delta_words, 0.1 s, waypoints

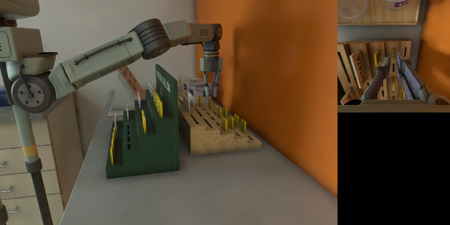R 173 245 1055, 0 100 0, 99 0 14, 16. Base. Camera 359, -1 30 95, 100 4 0

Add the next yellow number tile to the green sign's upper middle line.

R down 19 near 1 cw 1 B499501500
